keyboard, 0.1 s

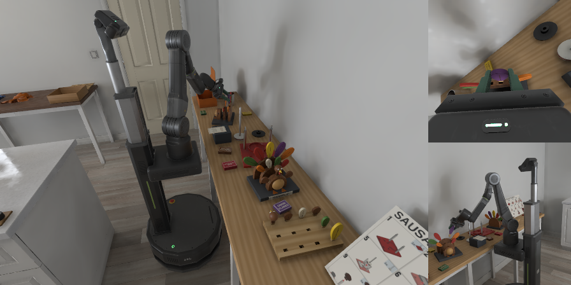R 74 531 1428, 74 65 18, -17 44 -88, 37. Base. Camera 744, -3 53 84, 100 5 0

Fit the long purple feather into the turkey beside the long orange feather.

> f1 x37
